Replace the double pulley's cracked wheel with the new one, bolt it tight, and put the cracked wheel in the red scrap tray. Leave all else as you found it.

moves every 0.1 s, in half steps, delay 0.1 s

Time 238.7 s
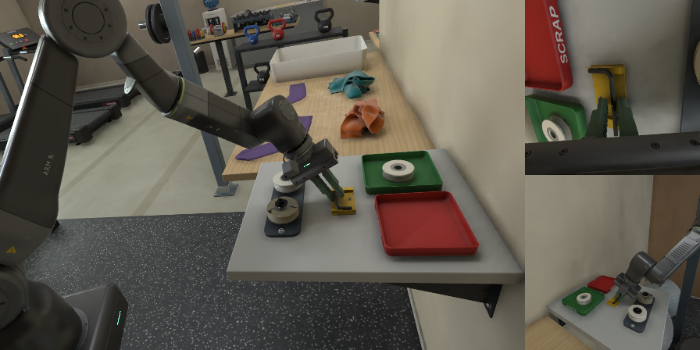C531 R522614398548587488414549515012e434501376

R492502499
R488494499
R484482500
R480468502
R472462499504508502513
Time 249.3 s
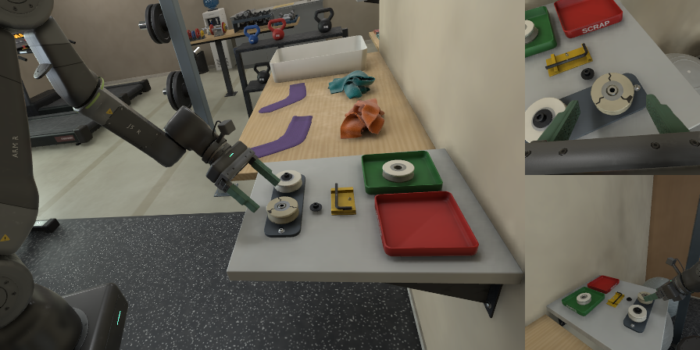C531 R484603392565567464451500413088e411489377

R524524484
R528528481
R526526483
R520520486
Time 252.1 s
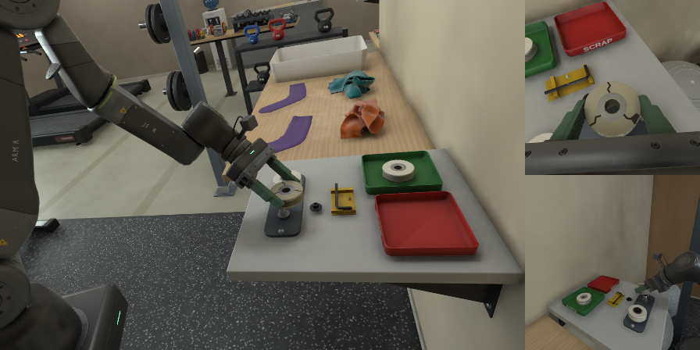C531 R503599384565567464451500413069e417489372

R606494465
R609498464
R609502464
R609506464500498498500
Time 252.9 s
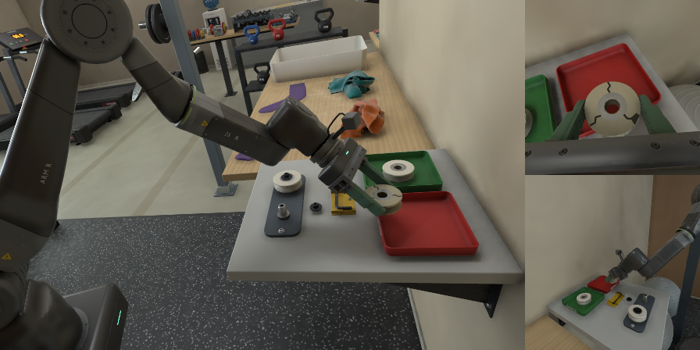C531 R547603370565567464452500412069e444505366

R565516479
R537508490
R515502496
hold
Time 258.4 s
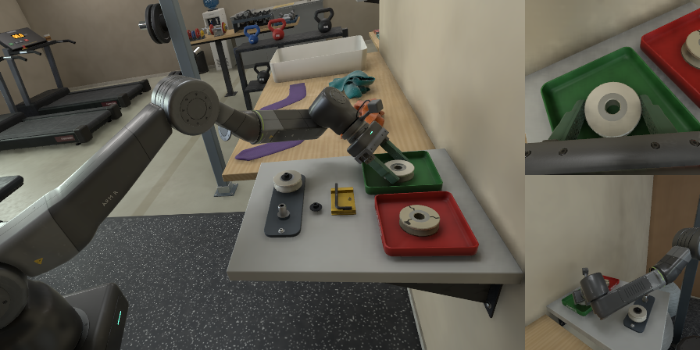C531 R563614412560566455441499419069e454544394

R498496498500500500490
R498498498502500500490
R498498498502500500490
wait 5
R498486498
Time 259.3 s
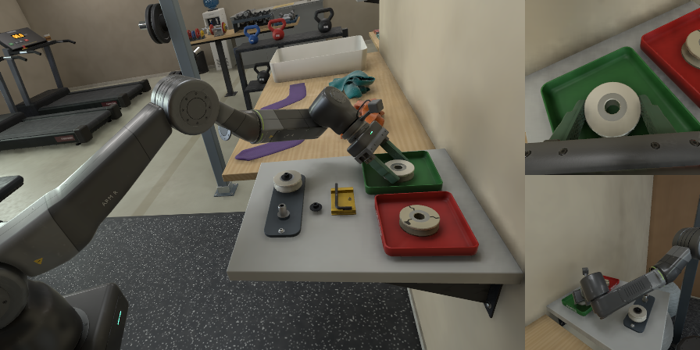C531 R563614412560566456441500419069e454544394

R496474498
R485462494500500498500
R467460488
R438460477
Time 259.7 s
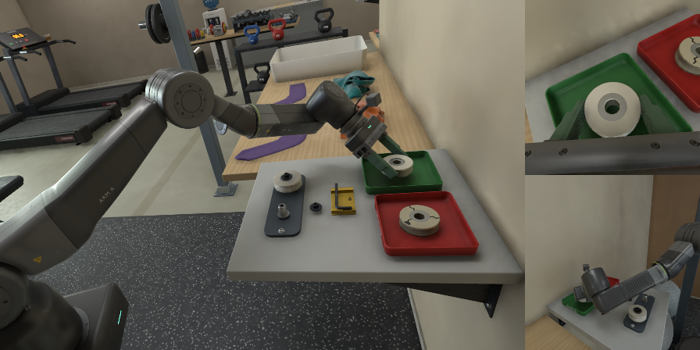C531 R558607410561566456441500419069e451536392

R413466468
R397472463500498500500
R392478460500498502500
R390482460
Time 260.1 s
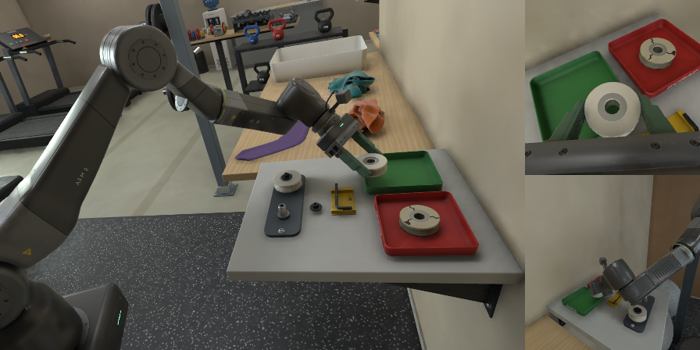C531 R539602404561566457442500418069e439514387

R390486460
R390492460500498500500
R390498460
R390502460
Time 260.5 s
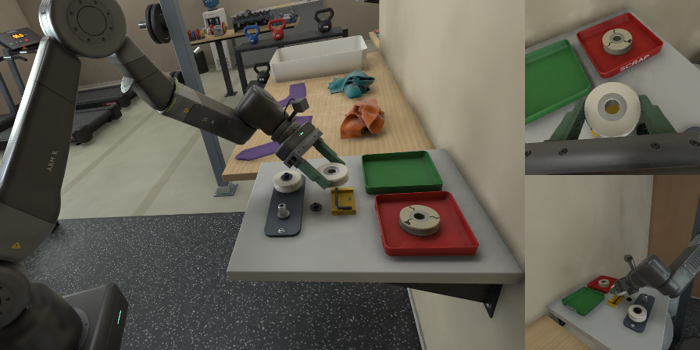C531 R516600396562566458443500418069e426499381

R392506460500500502500
R401508465
R419510469500500500500
R448510480
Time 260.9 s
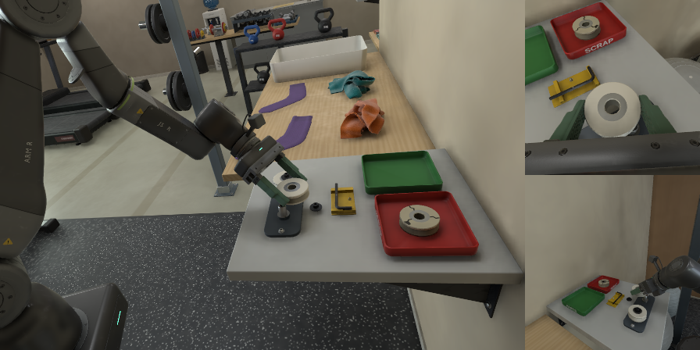C531 R495602389562566458444500417069e417492377

R475508489
R492504497
hold
hold
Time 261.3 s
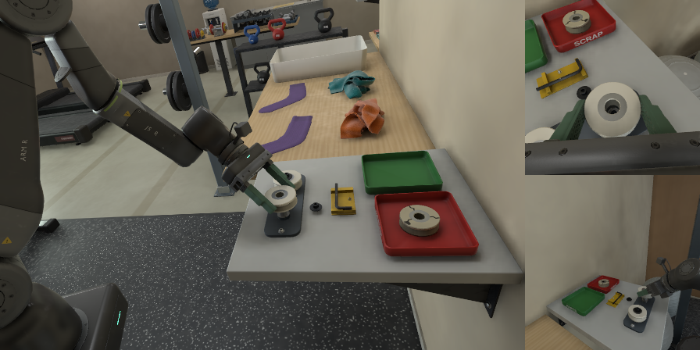C531 R492603387562566458444500417069e416491377

R498498498
hold
R498500498
R498504498
R498508498
R498512498
R498516498
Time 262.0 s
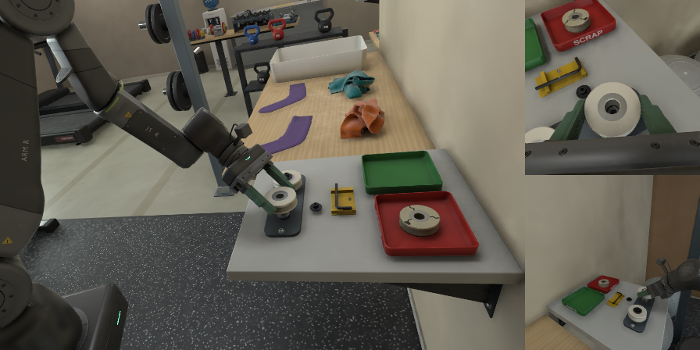C531 R492605387562566458444500417069e417492378

R498520498
R498522498
R498520498
R498514498
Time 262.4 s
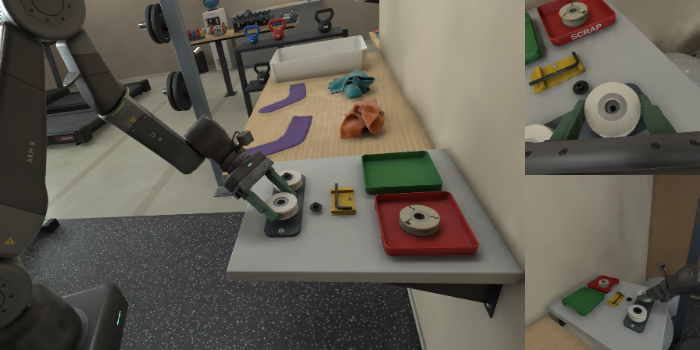C531 R492610387562566458444500417069e419495381

R498508498
hold
hold
R498502498500500500513
hold
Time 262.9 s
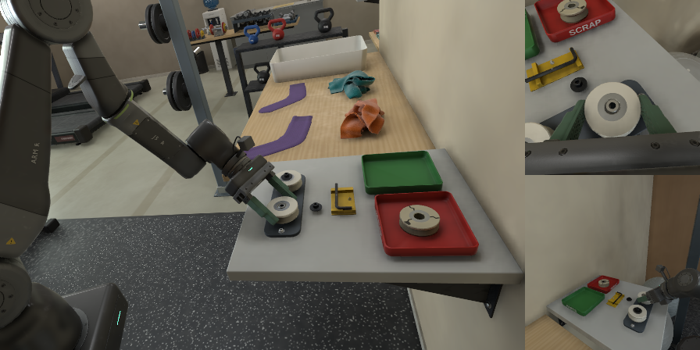C531 R492611387562566458444500417069e420495381

hold
hold
R496494500
R489488505
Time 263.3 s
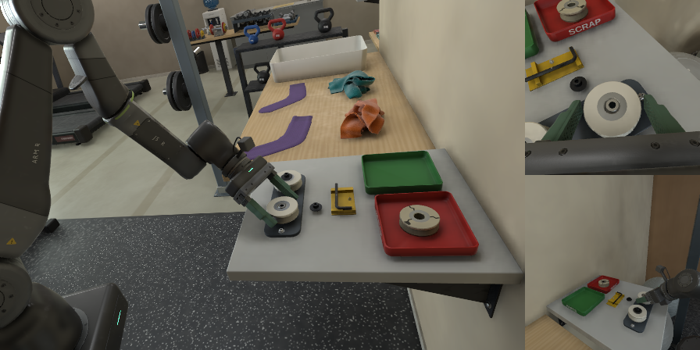C531 R492611387562566457444500417082e420495381

R481478512
R470468517
R474464517501496506500
R490470515504488515500
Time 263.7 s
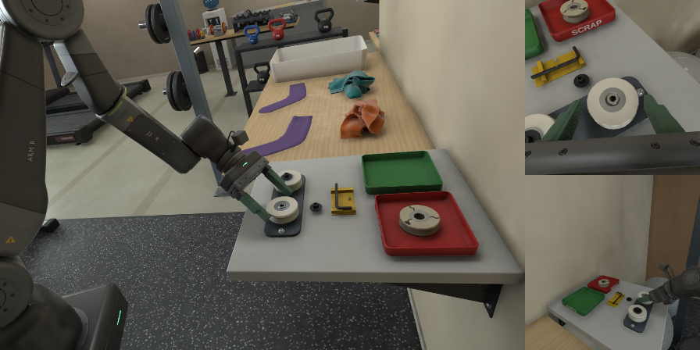C531 R487607391562566458444500417082e414492380

R511480509507482525460
R528490501508476535460
R536496500510472537460
R538498500510472535462
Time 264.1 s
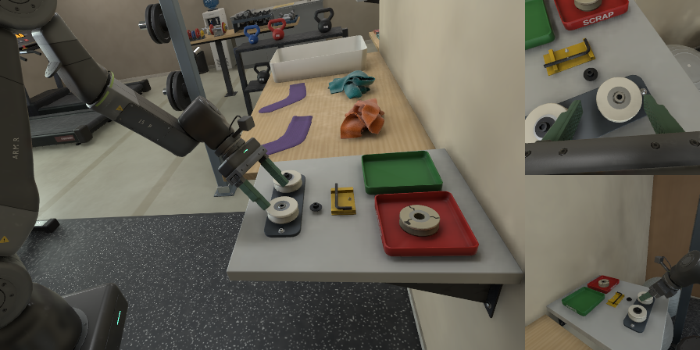C531 R491603392552580470457494410061e413488372

R534500500508474533500
R532502498508474533500
R530504497508474533500
R532506498508472533500
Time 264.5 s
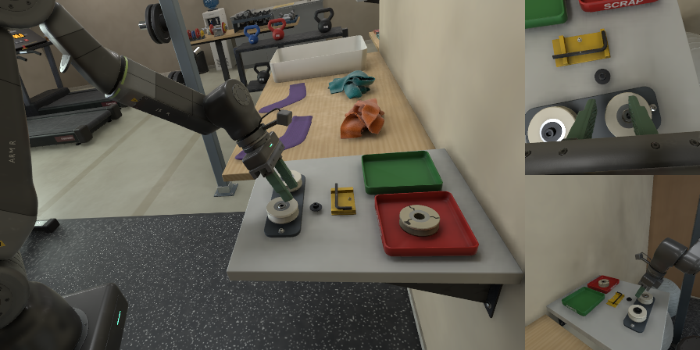C531 R499604392532594486480493402036e419489369

R534512498510470537500
R537518496510468541500
R532518498510472537500
R522512498509478527500
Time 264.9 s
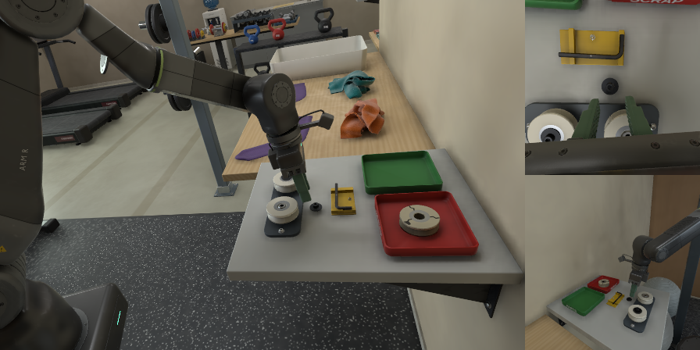C531 R507607392510599497501496400034e432496368

R510506499504486515500
hold
hold
R498498498500500500500
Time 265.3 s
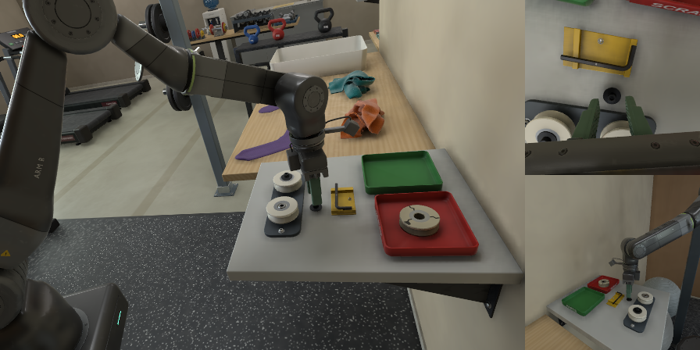C531 R509608392500600500509500400034e435499368

hold
hold
R498504500500500500490
R498510500
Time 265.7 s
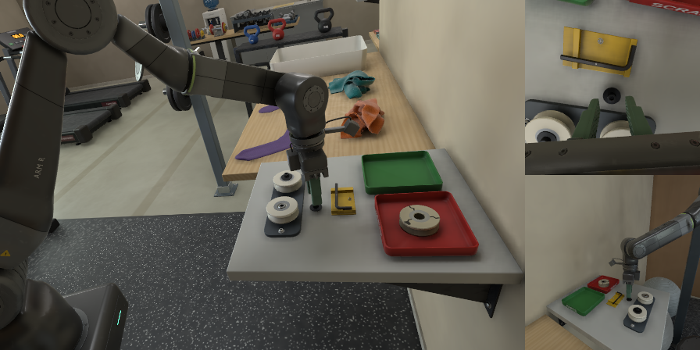C531 R509609392500600500509500400034e435499368

R498520500
R498524498
R498522498
R498514498
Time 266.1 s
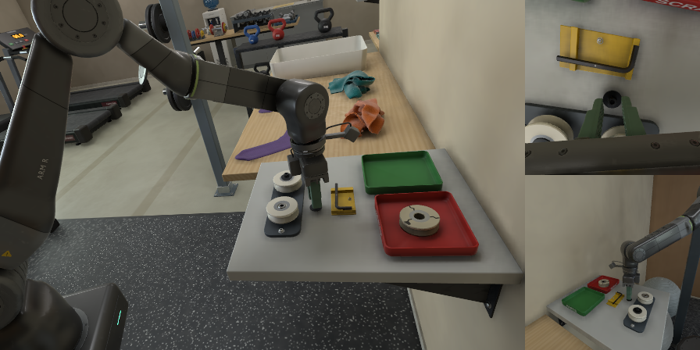C531 R509614392500600500509500400024e437501369

R498506500
hold
hold
R498498498500500500476
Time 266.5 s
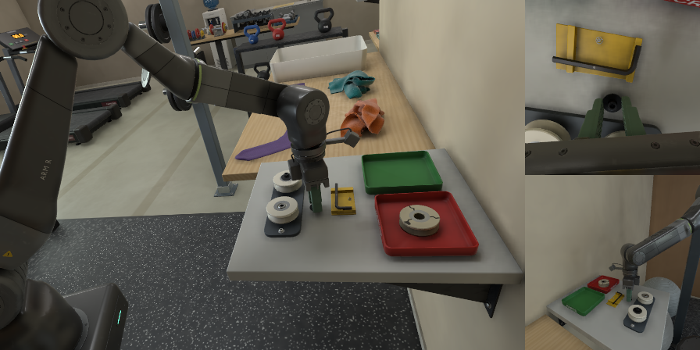C531 R509615392500600500509500400024e437501369

hold
hold
hold
hold
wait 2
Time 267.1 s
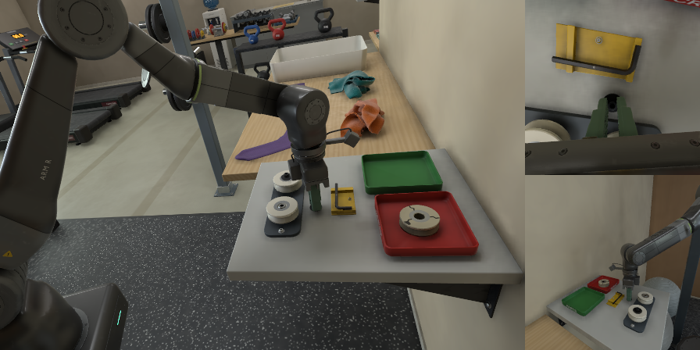C531 R509615392500600500509500400011e437501369

hold
R498490498
R494480497
R484464496500502500500
R469454493500506500500
R449452488500508500500
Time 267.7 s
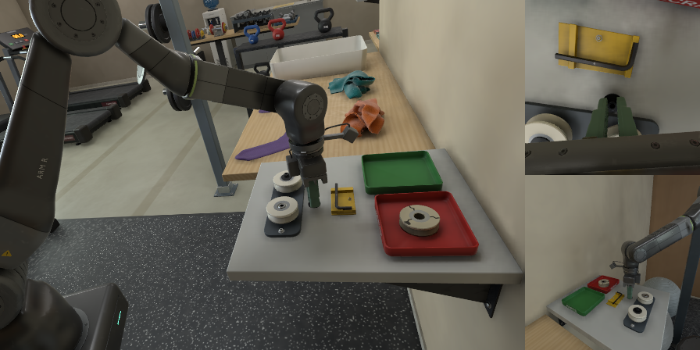C531 R507609392500600500508500400011e433497367

R435460485500510500500
R435476485500512500500
R443490486500510500500
R463500492500506500500
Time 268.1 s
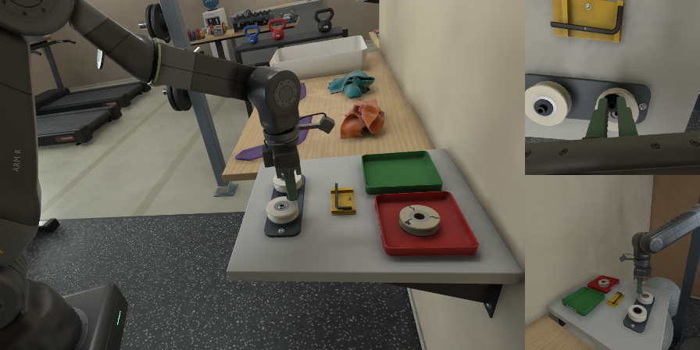C531 R493603389500600500499500400011e423489363

R480504496
hold
hold
R498498498
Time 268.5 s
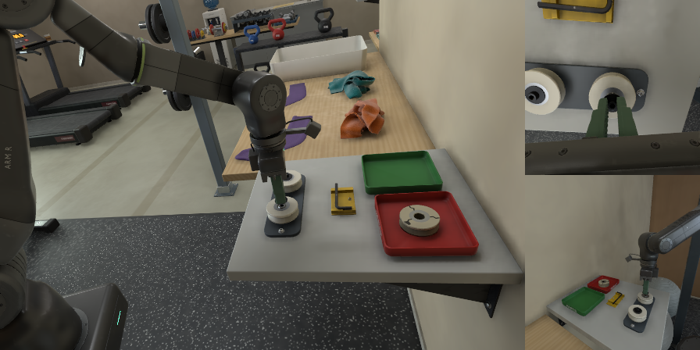C531 R490603388500600500499500400011e422488363

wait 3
R498500498
R498504500
R498506500
R498508500
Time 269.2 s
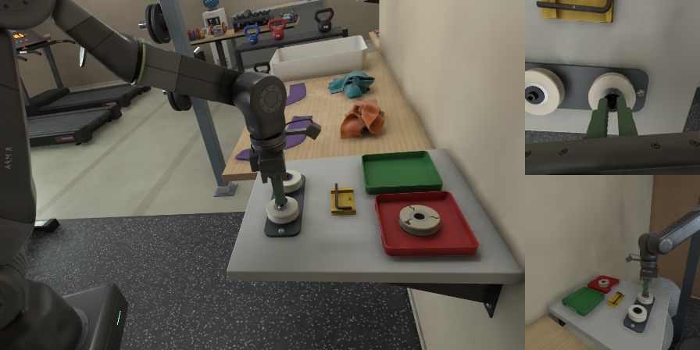C531 R490604389500600500499500400011e422488363

R498506498
R498504498502504500500
R498502500500516500500
R498502500500534500500
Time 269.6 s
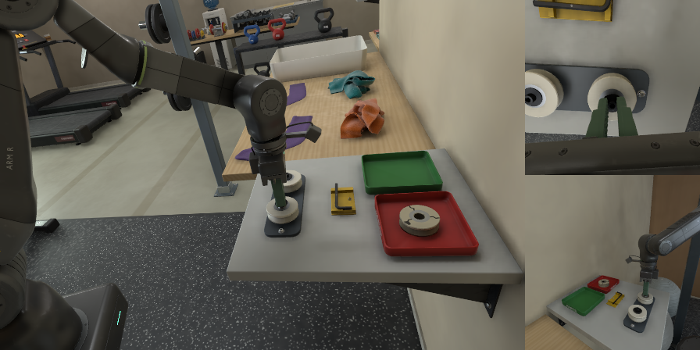C531 R490605388500600500494500400011e422489363

R498502500500558500500
R498502500500580500500
R498502500500590500500
R498502500500594500500
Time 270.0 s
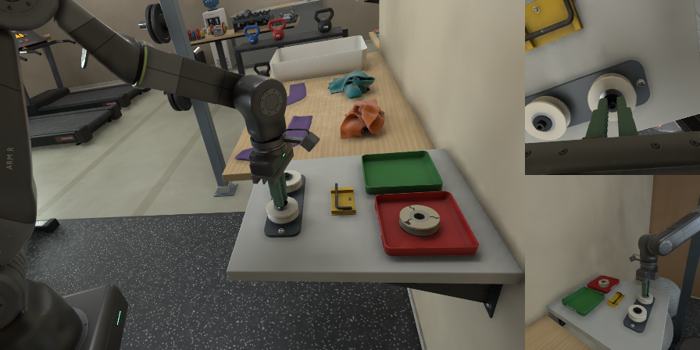C531 R490605388500600500445500417011e422489364

R498502500500596500500
R498502500500596500500
R498502500500594500500
R498502500500594500500
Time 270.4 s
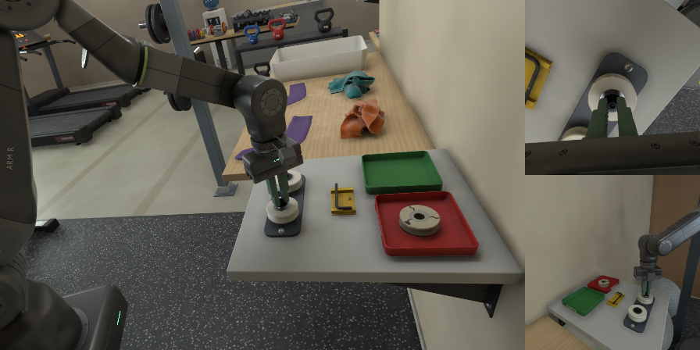C531 R490605388500600500402500480011e422489364

R498502500500596500500
R498502500500596500500
R498502500500596500500
R498502500500594500500
